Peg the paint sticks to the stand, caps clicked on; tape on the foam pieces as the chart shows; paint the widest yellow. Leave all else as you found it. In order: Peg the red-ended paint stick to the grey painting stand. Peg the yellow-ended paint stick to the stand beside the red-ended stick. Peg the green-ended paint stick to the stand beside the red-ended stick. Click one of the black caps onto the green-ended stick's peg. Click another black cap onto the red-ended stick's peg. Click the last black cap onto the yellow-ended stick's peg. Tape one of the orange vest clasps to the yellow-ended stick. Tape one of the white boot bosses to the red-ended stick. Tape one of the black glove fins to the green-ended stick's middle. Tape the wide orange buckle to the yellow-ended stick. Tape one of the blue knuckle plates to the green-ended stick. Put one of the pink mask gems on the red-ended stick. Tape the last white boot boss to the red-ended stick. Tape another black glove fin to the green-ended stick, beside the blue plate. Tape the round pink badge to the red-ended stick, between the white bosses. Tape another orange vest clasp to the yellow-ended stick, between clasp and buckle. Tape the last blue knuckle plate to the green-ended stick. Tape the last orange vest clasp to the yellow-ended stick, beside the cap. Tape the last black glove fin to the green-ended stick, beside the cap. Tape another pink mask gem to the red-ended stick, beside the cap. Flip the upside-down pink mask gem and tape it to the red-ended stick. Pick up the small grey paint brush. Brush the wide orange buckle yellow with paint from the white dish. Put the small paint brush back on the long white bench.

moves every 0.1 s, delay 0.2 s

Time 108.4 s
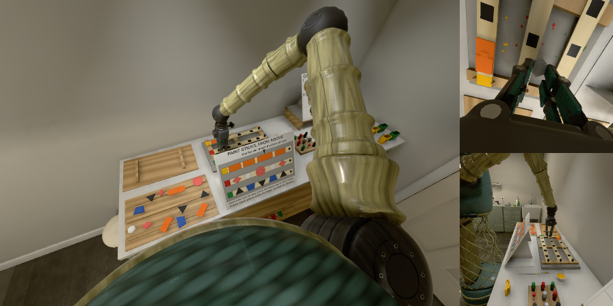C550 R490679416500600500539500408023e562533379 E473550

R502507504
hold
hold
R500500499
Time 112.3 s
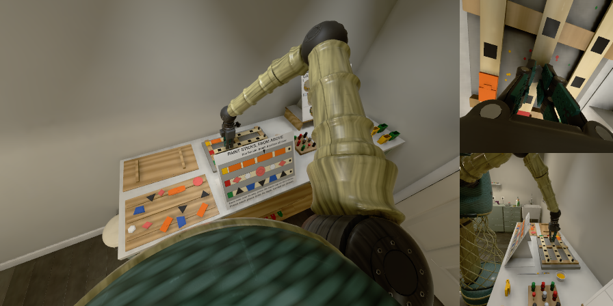C550 R498687423500600500538500408014e567540381 E473550

R475479480500500500538e487483497
R462488470e473485499
R453496463e461489501
R451501460e455490500
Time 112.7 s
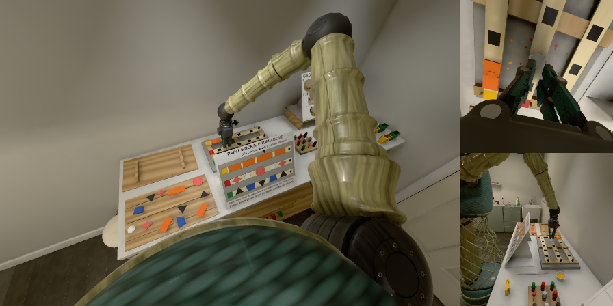C550 R491679417499600500538500408028e562533380 E473550

R450501461500499500500e453492499
R451501460e453495498
R451501460e453496496
R450501459499499500500e452496494
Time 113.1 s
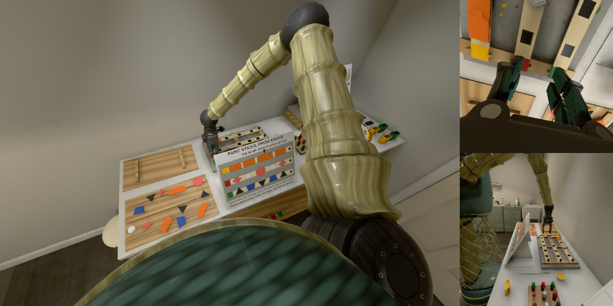C550 R470679401500600501539500408052e542530379 E473550

R451501460e452497492
R451500461e453498491
R451500460500499501500e453500489
R451501460e452501487
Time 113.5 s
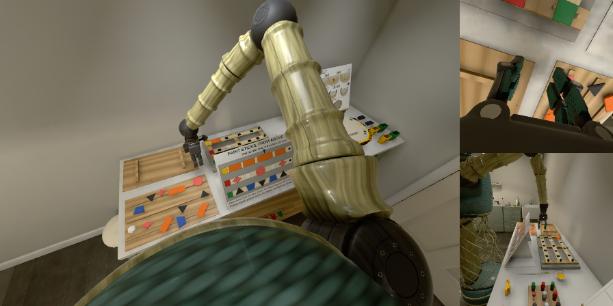C550 R449680383501600500540500408052e521528376 E473550

R450501460e453503486
R450501460e455504485
R451501460500499500500e456505483
R452501460e457506482
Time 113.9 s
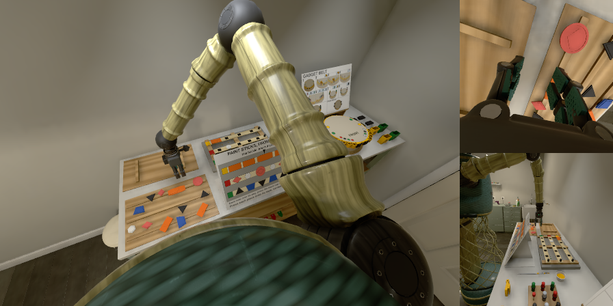C550 R428681367500600500540500408052e500530370 E473550

R452500461
R454501463
R458501466500499501500e467509482
R469500474
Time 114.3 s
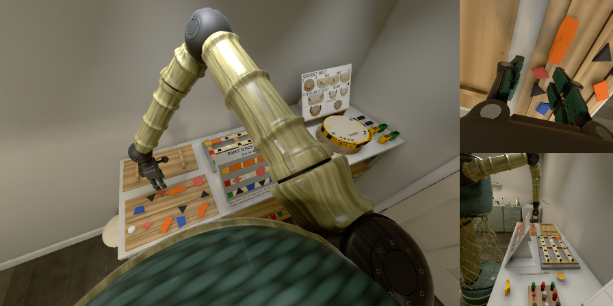C550 R407681350501600500541500409052e481532361 E473550

R481500484
R491500493
R498500498
hold
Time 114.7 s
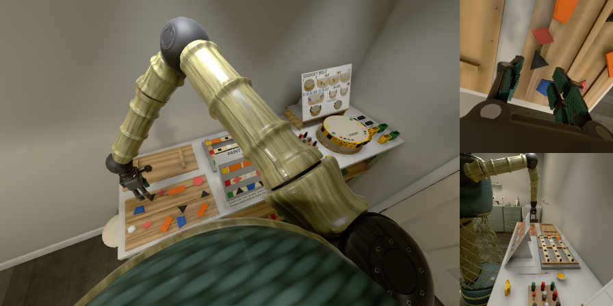C550 R395681340500600500542500409052e473534357 E473550

hold
hold
hold
R500505499
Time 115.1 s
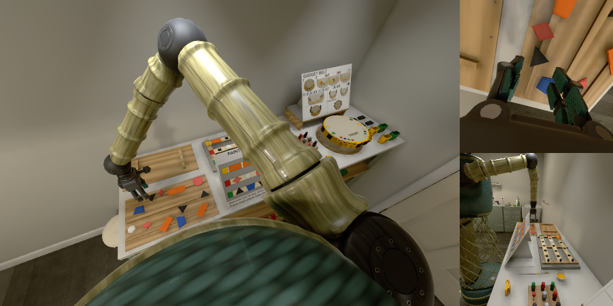C550 R395681340500600500542500409052e473534357 E473550

R501511498
R502518497
R502522497500499500500
R502520497
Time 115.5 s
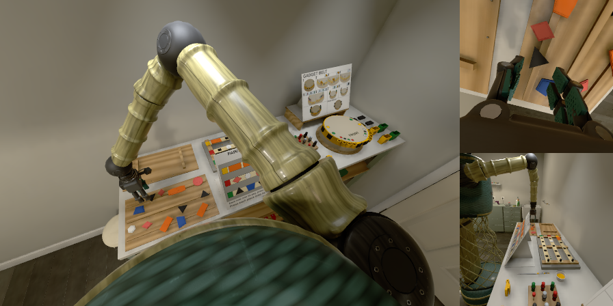C550 R395686339500600500542500409052e472537357 E473550

R501516499
R501512499e498511502
R500510499500500500474e499511503
R500506500e499505501
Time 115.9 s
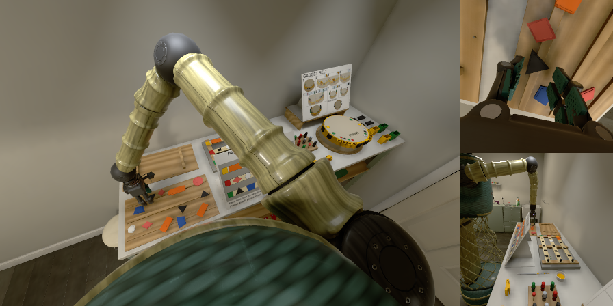C550 R396693339500600500543500410052e469542357 E473550

Re499502500
hold
R500499500
R500492500500500500496
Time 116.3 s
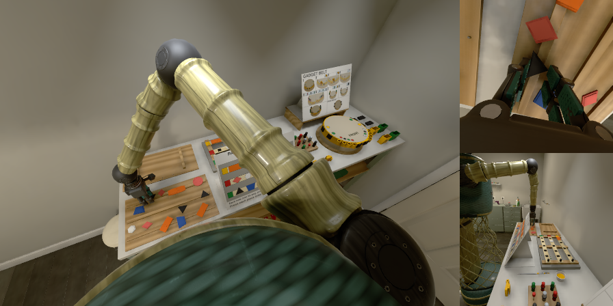C550 R396695339500600500543500410028e469544357 E473550

R501482501
R507468505
R517461510
R533471520e535473514
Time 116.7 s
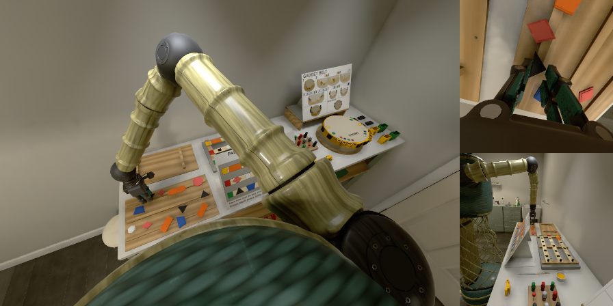C550 R397688339500600500543500410026e472538357 E473550

R547488530499501500500e542484521
R553498535e544489522
R554500535e543490519
R554500533500501499500e544492518
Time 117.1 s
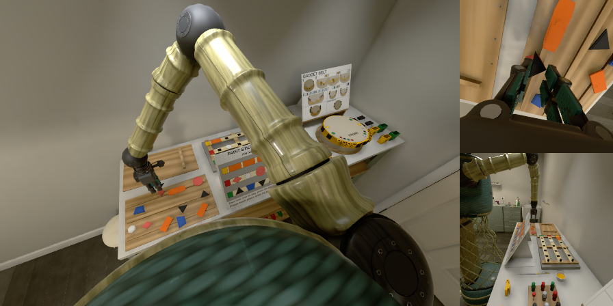C550 R415680351499600500542500409026e489528364 E473550

R554499533e546493517
R553499534e546494515
R554500535e548495514
R555500534e549496512
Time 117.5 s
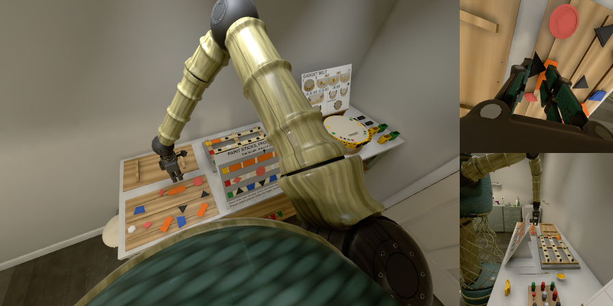C550 R435679364500600500541500409026e503525370 E473550

R554499534500501500500e549497510
R553499534e551499509
R554500534500501499500e552501508
R555501533e551501505
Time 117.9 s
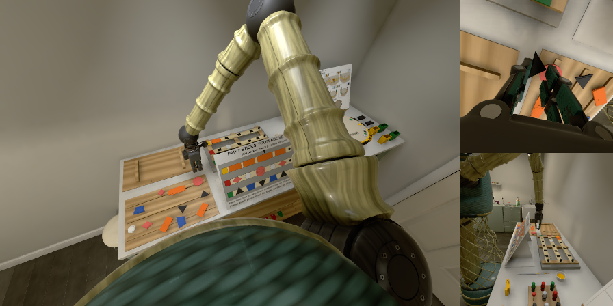C550 R461679380499600500541500409026e531523376 E473550

R554499532e552503503
R555499530501501500500e553502500
R557499529e552503498
R557500526500501499500e551504496
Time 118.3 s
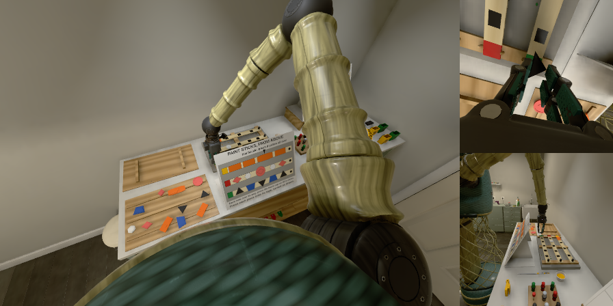C550 R482679392500600499540500408026e548524377 E473550

R557500525e551504494
R556501523e548505492
R550502519e542506492
R535507512501501499500
